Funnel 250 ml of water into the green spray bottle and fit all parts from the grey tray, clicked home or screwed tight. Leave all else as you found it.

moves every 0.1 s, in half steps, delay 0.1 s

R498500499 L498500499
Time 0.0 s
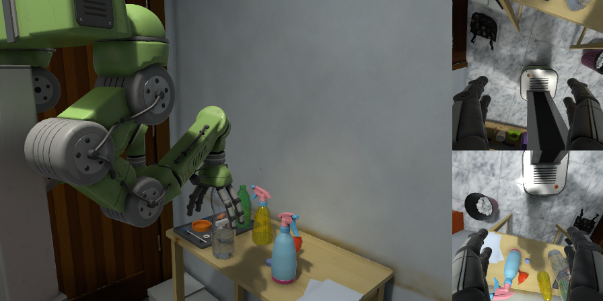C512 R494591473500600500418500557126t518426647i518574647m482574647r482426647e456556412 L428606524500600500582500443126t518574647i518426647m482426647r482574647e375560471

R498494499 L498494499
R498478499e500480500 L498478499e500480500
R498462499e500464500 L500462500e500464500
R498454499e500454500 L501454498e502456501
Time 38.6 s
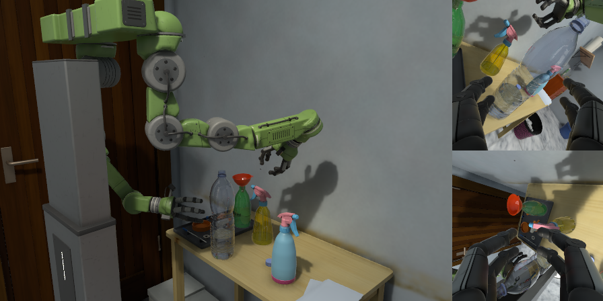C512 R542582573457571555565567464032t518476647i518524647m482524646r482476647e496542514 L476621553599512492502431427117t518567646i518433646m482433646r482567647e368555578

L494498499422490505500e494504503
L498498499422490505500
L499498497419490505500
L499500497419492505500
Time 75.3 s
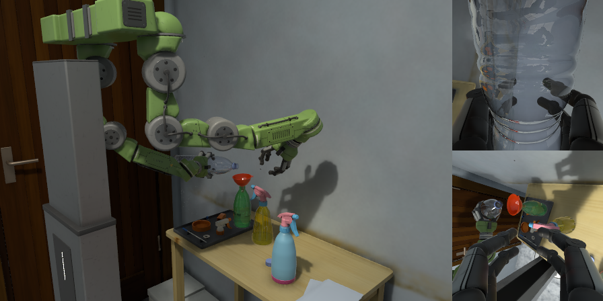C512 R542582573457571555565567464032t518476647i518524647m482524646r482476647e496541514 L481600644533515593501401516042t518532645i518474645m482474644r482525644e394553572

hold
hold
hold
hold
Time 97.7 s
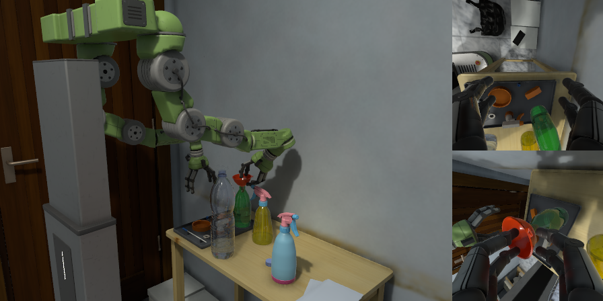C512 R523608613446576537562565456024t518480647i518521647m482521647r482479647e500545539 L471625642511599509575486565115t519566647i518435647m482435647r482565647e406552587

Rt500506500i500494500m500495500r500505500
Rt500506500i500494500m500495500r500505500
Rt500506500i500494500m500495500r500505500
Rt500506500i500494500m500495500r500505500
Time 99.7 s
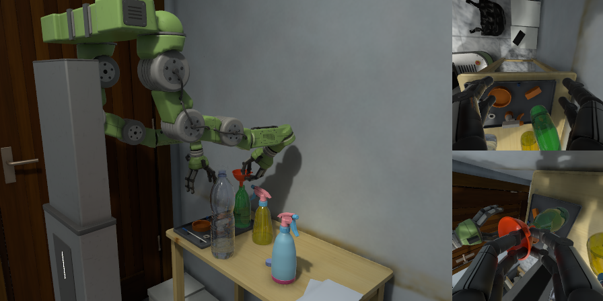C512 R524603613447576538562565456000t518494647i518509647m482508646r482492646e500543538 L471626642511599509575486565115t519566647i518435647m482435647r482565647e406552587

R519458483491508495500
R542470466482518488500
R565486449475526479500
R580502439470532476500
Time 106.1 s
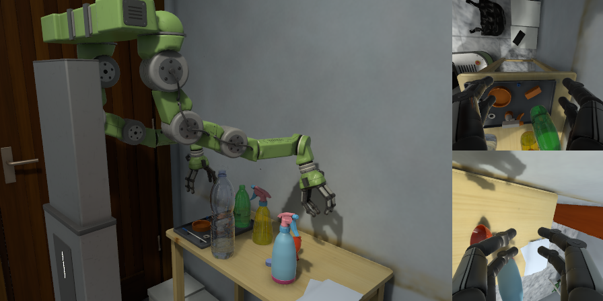C512 R589618548531591473573459446034t518474646i518525647m482525646r482475646e502550528 L471625642511599509575486565115t519566647i518435647m482435647r482565647e406552587

R484452505492440507500
R455456516490440510500
R425462527488442514500
R404466536487446516500
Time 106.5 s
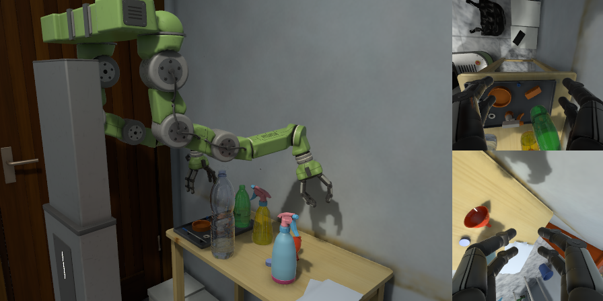C512 R584608550536591482591461486034t518474646i518525647m482525646r482475646e496552523 L471625642511599509575486565115t519566647i518435647m482435647r482565647e406552587

R393468541486446517500t501501501
R390468542485446519500
R388470541484446521500
R388470541484446521500
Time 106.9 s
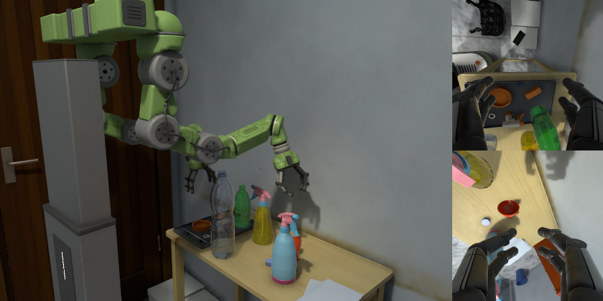C512 R562601559532594486592472527034t519475647i518525647m482525646r482475646e483554521 L471625642511599509575486565115t519566647i518435647m482435647r482565647e406552587

R388470541484444521500
R390470542484444521500
R390470542486446522500
R388472541487446520500
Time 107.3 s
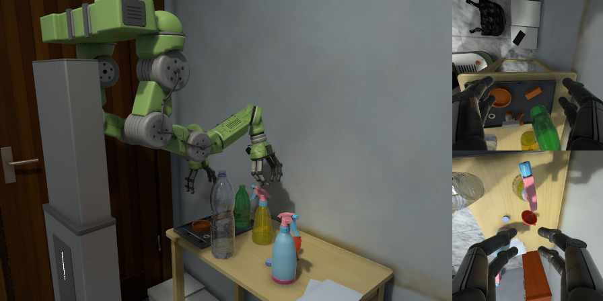C512 R539595567525596487576489564033t519475647i518525647m482525646r482475646e474552519 L471625642511599509575486565115t519566647i518435647m482435647r482565647e406552587

R390478542487446520500
R396488543485444519500
R406506541488444518500
R416524540492442518500
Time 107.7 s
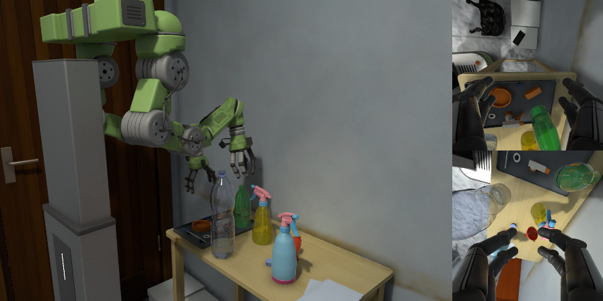C512 R517591576519597486544504590033t519475647i518525647m482525646r482475646e468547519 L471625642511599509575486565115t519566647i518435647m482435647r482565647e406552587

R428544538495442518500
R442558539498442515500
R456574537501442514500
R467588534501442514500
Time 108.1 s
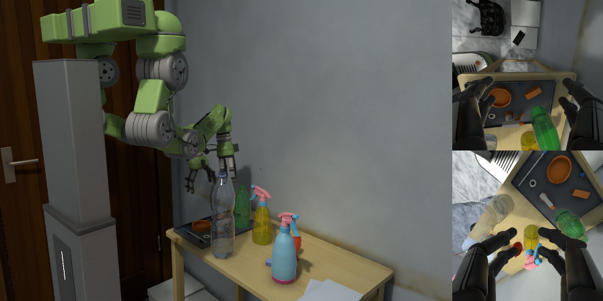C512 R503601585513599490502510599033t519475647i518525647m482525646r482475646e465550521 L471625642511599509575486565115t519566647i518435647m482435647r482565647e406552587

R475600532504442514500
R482606531506440515500
R486606529508442514500
R487600527507446513500
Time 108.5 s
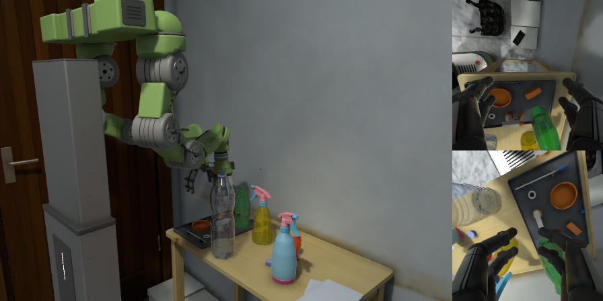C512 R498622592506600495460507591033t519475647i518525647m482525646r482475646e466559523 L471625642511599509575486565115t519566647i518435647m482435647r482565647e406552587

R488582521506458510500
R491556516506470506500
R496530507505484503500
hold
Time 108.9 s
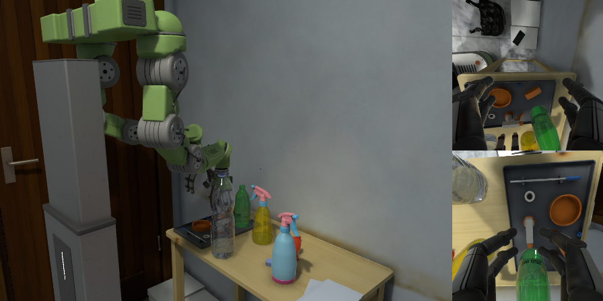C512 R496638597500600499435501576033t519475647i518525647m482525646r482475646e467564526 L471626643511599509575486565115t519566647i518435647m482435647r482565647e406552587

hold
hold
Re501514503
hold
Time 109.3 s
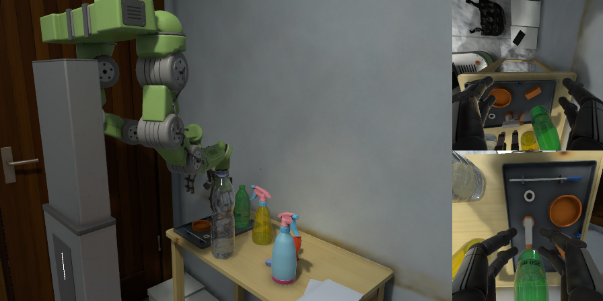C512 R496638597500600500435500576033t519475647i518525647m482525646r482475646e467564526 L471625642511599509575486565115t519566647i518435647m482435647r482565647e406552587

R497510501
R496528500
R494542499
R495546497
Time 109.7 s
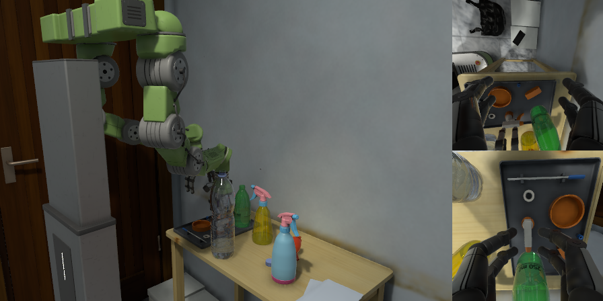C512 R495642597500600500435500576033t519475647i518525647m482525646r482475646e467566526 L471626642511599509575486565115t519566647i518435647m482435647r482565647e406552587

R497540498
R499530497
R499518497
hold
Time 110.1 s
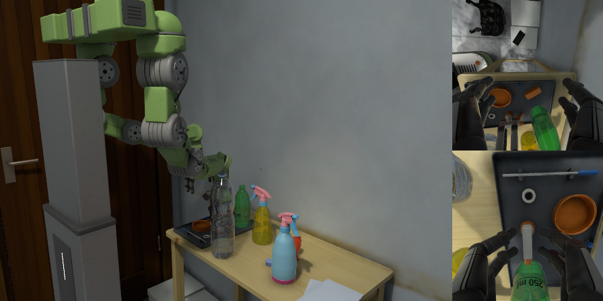C512 R495650597500600500435500576033t519475647i518525647m482525646r482475646e468567528 L471626643511599509575486565115t519566647i518435647m482435647r482565647e406552587

hold
hold
Rt500506500i500495500m500495500r500505500
hold
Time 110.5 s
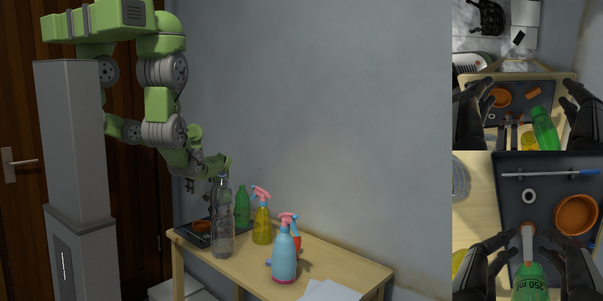C512 R495651597500600500435500576033t519476647i518525647m482525646r482475646e468567528 L471625642511599509575486565115t519566647i518435647m482435647r482565647e406552587

Rt500506500i500495500r500505500
Rt500506500i500495500m500495500r500505500
Rt500506500i500495500r500505500
Rt500506500i500495500m500495500r500505500
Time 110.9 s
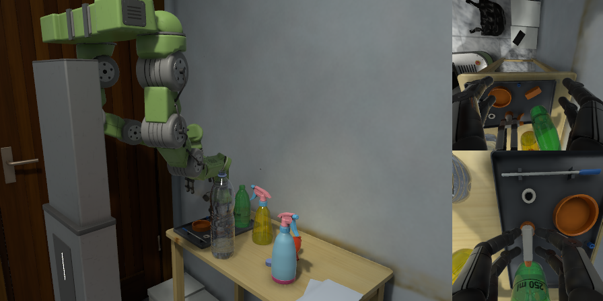C512 R495651597500600500435500576018t519484647i518518647m482519646r482481646e468567528 L471626643511599509575486565115t519566647i518435647m482435647r482565647e406552587

Rt500506500i500495500m500495500r500505500
Rt500501499i500499499m500495500r500505500
Ri500499499m500495500r500505500
Rt500512494i500483493m500486494r500514494
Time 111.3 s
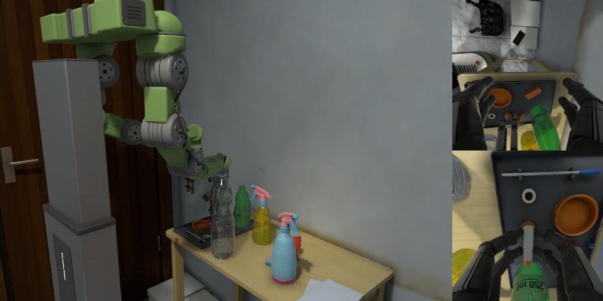C512 R495651597500600500435500576014t519487647i518517647m482515647r482485647e468567528 L471625642511599509575486565115t519566647i518435647m482435647r482565647e406552587

Rt500523489i500470485m500473485r500527485
Rt500530483i500460476m500463475r500537475
Rt499528484m500464477r500536477
hold
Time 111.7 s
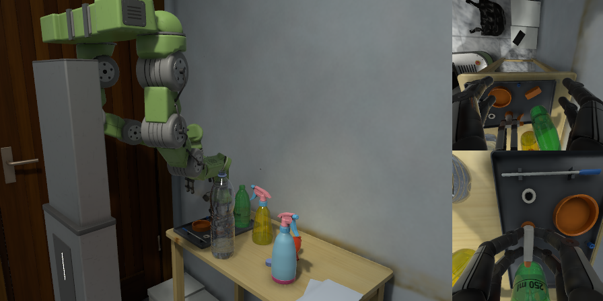C512 R495651597500600500435500576009t519490646i518515646m482513646r482488646e467567528 L471626643511599509575486565115t519566647i518435647m482435647r482565647e406552587

hold
Lm500499500r500501500
Lt500502500i500497500m500497500r500503500
Lt500505500i500494500m500494500r500506500
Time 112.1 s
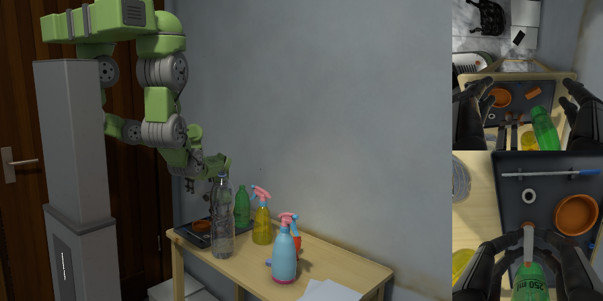C512 R495651597500600500435500576009t518490646i518515646m482513646r482488646e468567528 L471625642511599509575486565115t519566647i518435647m482435647r482565647e406552587

Lt500507500i500492500m500493500r500507500
Lt500506500m500494500r500506500
Lm500497500
Lr500501500
